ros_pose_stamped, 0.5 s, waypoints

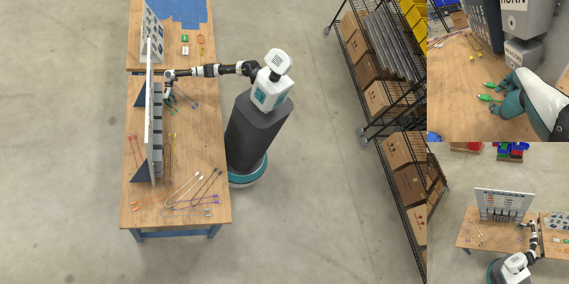R 434 -460 35, -14 68 -72, 98 20 0, 16, tips 15 25 124, 15 68 125, 6 44 74, -10 40 66, -22 39 60. Base. Camera 1163 604 1968, -36 -29 -88, -79 61 12
pose: {position: {x: 0.4339, y: -0.4604, z: 0.0349}, orientation: {x: -0.587, y: -0.717, z: -0.237, w: 0.291}}
gripper: {position: 0.0157}
thumb: {thumb_x: 0.0149, thumb_y: 0.0250, thumb_z: 0.1244}
index: {index_x: 0.0152, index_y: 0.0679, index_z: 0.1253}
middle: {middle_x: 0.0064, middle_y: 0.0436, middle_z: 0.0743}
ring: {ring_x: -0.0099, ring_y: 0.0401, ring_z: 0.0660}
little: {little_x: -0.0217, little_y: 0.0393, little_z: 0.0597}
base: {forward: 0.0000, left: 0.0000, turn_left: 0.000}

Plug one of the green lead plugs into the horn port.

pose: {position: {x: 0.4282, y: -0.4306, z: 0.0172}, orientation: {x: -0.587, y: -0.717, z: -0.237, w: 0.291}}
gripper: {position: 0.0153}
thumb: {thumb_x: 0.0147, thumb_y: 0.0246, thumb_z: 0.1242}
index: {index_x: 0.0151, index_y: 0.0682, index_z: 0.1248}
middle: {middle_x: 0.0063, middle_y: 0.0432, middle_z: 0.0746}
ring: {ring_x: -0.0099, ring_y: 0.0404, ring_z: 0.0664}
little: {little_x: -0.0212, little_y: 0.0393, little_z: 0.0601}
